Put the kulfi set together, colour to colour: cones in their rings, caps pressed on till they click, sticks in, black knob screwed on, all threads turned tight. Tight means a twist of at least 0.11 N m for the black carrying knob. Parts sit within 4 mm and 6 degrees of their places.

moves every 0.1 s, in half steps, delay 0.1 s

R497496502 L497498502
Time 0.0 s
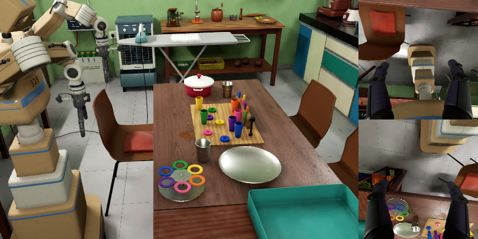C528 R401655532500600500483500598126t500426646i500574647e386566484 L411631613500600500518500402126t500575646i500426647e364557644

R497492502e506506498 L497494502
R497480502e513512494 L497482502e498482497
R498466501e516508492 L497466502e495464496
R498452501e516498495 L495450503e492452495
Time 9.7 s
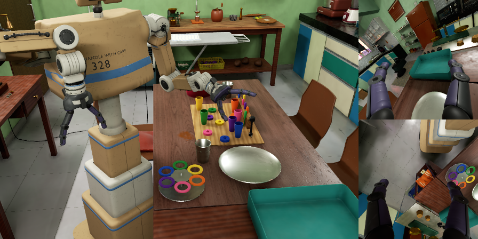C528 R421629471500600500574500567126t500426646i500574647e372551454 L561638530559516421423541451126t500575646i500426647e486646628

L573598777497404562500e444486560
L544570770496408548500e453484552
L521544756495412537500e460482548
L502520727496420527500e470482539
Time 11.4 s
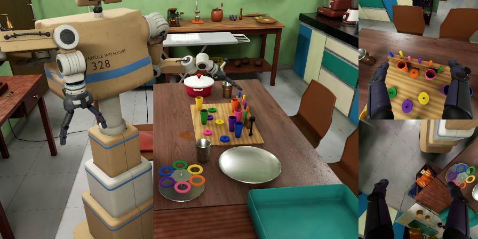C528 R421629471500600500574500567126t500426646i500574647e372551454 L573661648575562524531500405126t500575646i500426647e466636656

L497496502
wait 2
L499496503
hold
L496500501t500492500i500508500
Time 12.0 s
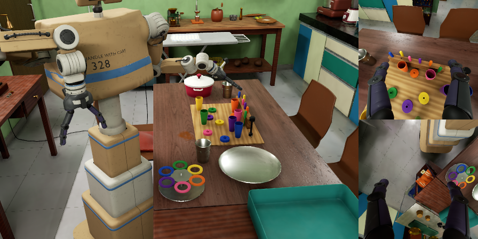C528 R421629471500600500574500567126t500426646i500574647e372551454 L573660648575562524531500405126t500575646i500426647e466636656

L483508496t500488500i500512500
L467518493t500489500i500512500
L443534489t500491500i500511500
L425548487500498500500t500493500i500511500
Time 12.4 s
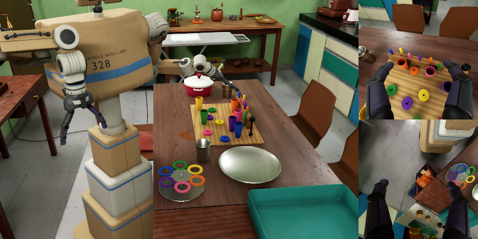C528 R421629471500600500574500567126t500426646i500574647e372551454 L569663647575562524531500405108t500563646i500438647e463636655

L415556484502496499500i500511500
L413560483t500495500i500511500
L413560483t500494500i500511500e421484459
L413558483500498500500t500493500i500511500e430474474
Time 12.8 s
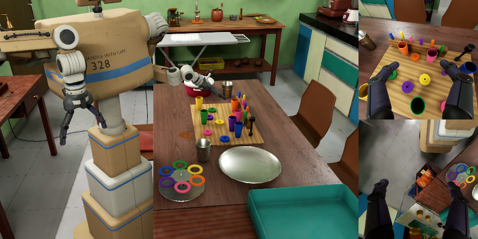C528 R421629471500600500574500567126t500426646i500574647e372551454 L552675644575561526532500405088t500556646i500451647e447636647

L415558484500496500500t500492500i500511500e447472492
L424554485t500492500i500505500e466474506
L441540490t500492500i500505500e482482512
L462524493t500492500i500504500e489490505
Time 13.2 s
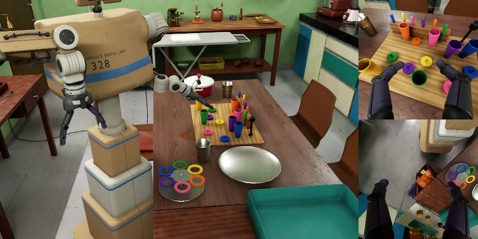C528 R420629471500600500574500567126t500426646i500574647e372551454 L535687640574561527534501406068t500546646i500461647e435630644

L484510498t500492500
Lt500497500i500509499
Li500501500
Lt500497500
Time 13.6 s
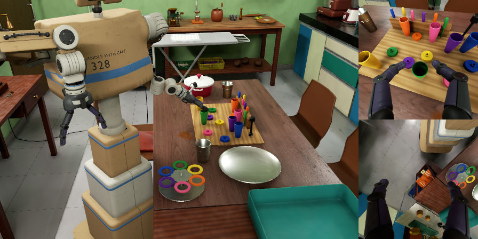C528 R421629471500600500574500567126t500426646i500574647e372551454 L532689639574561527534501406055t500539646i500467647e433629645

Li500497500
hold
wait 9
L499500503
hold
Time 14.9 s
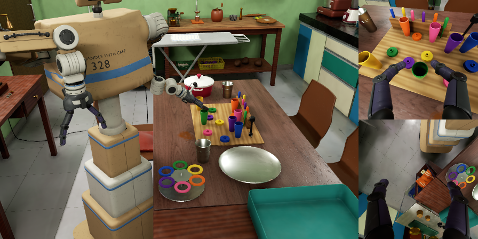C528 R421629471500600500574500567126t500426646i500574647e372551454 L532689639574561527534500406054t500536646i500465647e434629645

hold
L500510500
L500522500
L502530499
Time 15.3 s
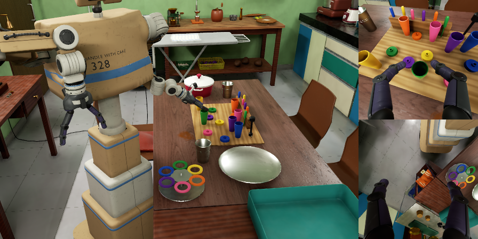C528 R421629471500600500574500567126t500426646i500574647e372551454 L532691639574561527534501406054t500536646i500465647e434629645

L500534500
L500532500
L500526500t500494500i500505500
L499514503
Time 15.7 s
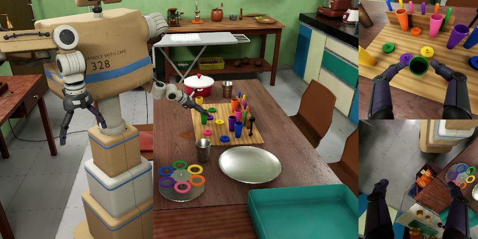C528 R421629471500600500574500567126t500426646i500574647e372551454 L533697639574561527534501406054t500535646i500465647e436631644

L499506503t500494500i500505500
Lt500494500i500505500
L498500501t500494500i500505500
Lt500494500i500505500
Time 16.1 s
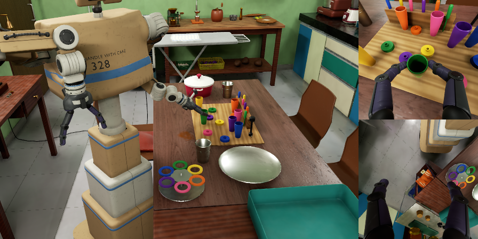C528 R421629471500600500574500567126t500426646i500574647e372551454 L533699639574561527534501406041t500528647i500470647e437632643

Lt500496499i500505499
Lt500492497i500513497
Lt500487495i500520494
Li500521493
Lt500486495i500522493
Lt500486496
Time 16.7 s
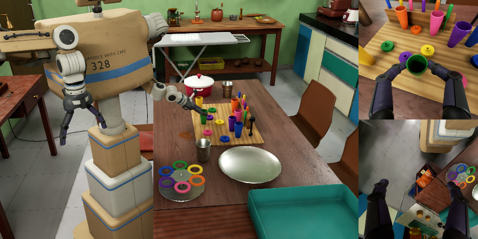C528 R421629471500600500574500567126t500426646i500574647e372551454 L532699639574561527534501406037t500525646i500472646e437632643

Li500521494
L500496500
L501484497
L502468492
L505456475500502500500e501498502
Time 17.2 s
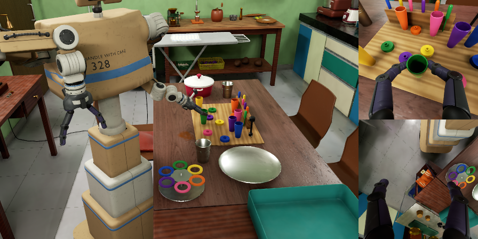C528 R421629471500600500574500567126t500426646i500574647e372551454 L533698639574561527534501406037t500526646i500472646e436632643

L508452461500508500500
L510458457500520500500
L508470461500530500500
L507472460500536500500
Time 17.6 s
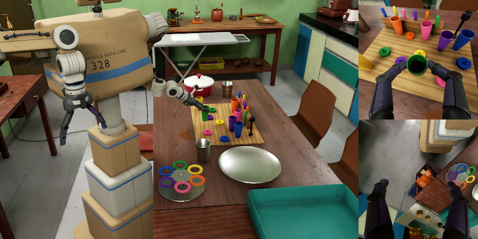C528 R421629471500600500574500567126t500426646i500574647e372551454 L534689631576562522528501404037t500526646i500472646e436631644

L507472452497538499500
L508470442497538499500
L510466434500538500500
L506464429500538500500
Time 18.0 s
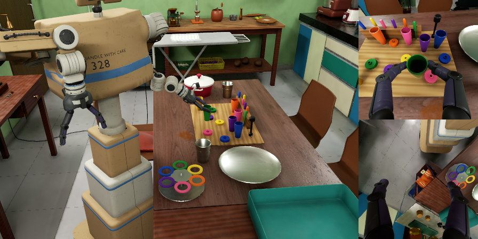C528 R421629471500600500574500567126t500426646i500574647e372551454 L536684621579562502502500400037t500526646i500472646e438627653

L502462427499538498500
L498464427499538498500
L497464426500538500500
L493464423498540501500
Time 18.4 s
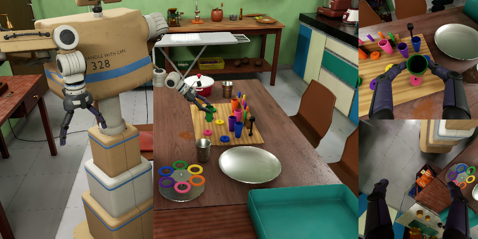C528 R421629471500600500574500567126t500426646i500574647e372551454 L537677605577561482476501403037t500526646i500472646e443626658

L490464423498540501500
L486466423498538501500
L484464424499538498500
L479464423499538498500
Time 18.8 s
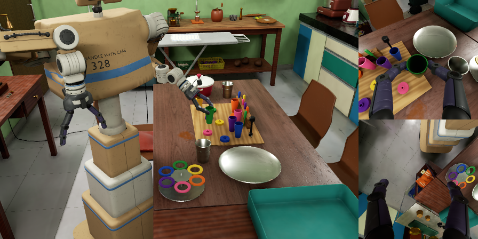C528 R421629471500600500574500567126t500426646i500574647e372551454 L535670588568562461450500413037t500526646i500472646e453627663

L476464423500538500500
L476470434498532501500
L477474443498528501500e548512497
L479478449498526501500e530516488
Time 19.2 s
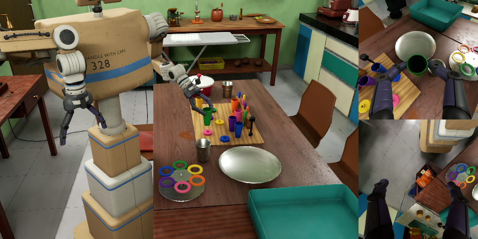C528 R421629471500600500574500567126t500426646i500574647e372551454 L530663572557562445430501428037t500526646i500472646e466629664

L473480444498528501500e567510492
L464484433500534500500e614498500
L456494429500538500500e626494492
L454508430500538500500e607498478
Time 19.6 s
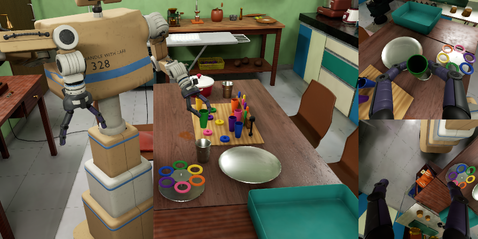C528 R420629471500600500574500567126t500426646i500574647e372551454 L524660560544561435417500444037t500526646i500472646e478632662

L448524431498538501500e578506466
L445538433498538501500e555514460
L445546438499540503500e544514457
L451548446499538503500e539512458
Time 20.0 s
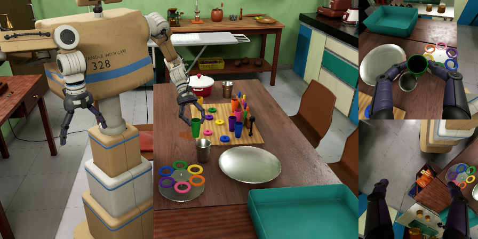C528 R421629471500600500574500567126t500426646i500574647e372551454 L514664545526561426405501467037t500526646i500472646e493634656

L457544456498538501500e539506460
L462542463500538500500e539506460
L465538465500530500500
L465538465499516503500
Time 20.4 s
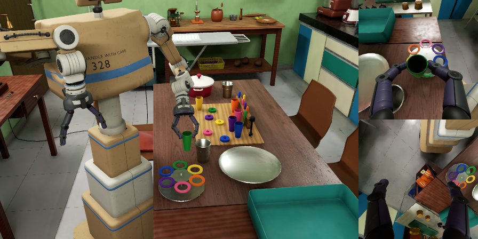C528 R421629471500600500574500567126t500426646i500574647e372551454 L505674535506562421400501493037t500526646i500472646e500636648

L469534470498506501500
L474528479
L485516488
hold
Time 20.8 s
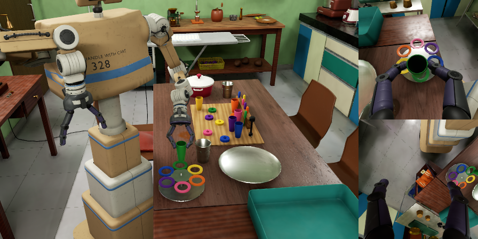C528 R421629471500600500574500567126t500426646i500574647e372551454 L499682528500561421400500501037t500526646i500472646e497640642

hold
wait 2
L498498501
hold
L497506499
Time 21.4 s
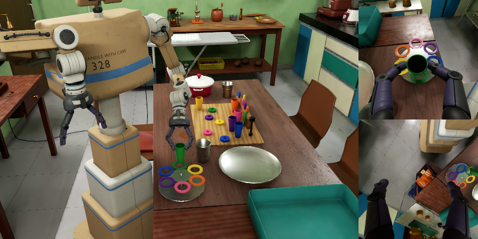C528 R421629471500600500574500567126t500426646i500574647e372551454 L498683528500561421400500501037t500526646i500472646e496640641

L498516497
L498522497
L499520498
L498526501
